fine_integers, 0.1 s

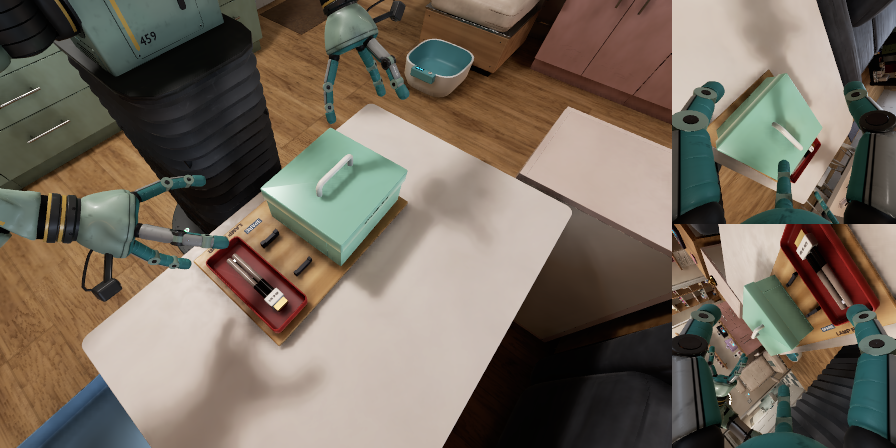R 475 -234 186, 35 68 -64, -87 -1 -49, 142, tips 0 -82 146, 71 41 146, -71 41 146. L 522 142 231, 59 -13 -80, 80 -4 60, 142, tips 0 80 147, 69 -40 147, -69 -40 147. Base. Camera 805 -278 610, -34 39 -86, 76 65 -1
47511,-23399,18574,-17718,14226,2102,14210,0,-8224,14598,7097,4129,14627,-7124,4088,14648,52240,14200,23070,18841,17389,4910,14210,0,7958,14701,6866,-3971,14678,-6948,-4023,14681,0,0,0

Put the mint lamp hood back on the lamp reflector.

47511,-23426,18557,-17719,14232,2103,14210,0,-8214,14603,7084,4133,14634,-7090,4107,14648,52763,17162,24457,18846,17403,4936,14210,0,8178,14715,6985,-4044,14663,-7132,-4132,14714,0,-6,0
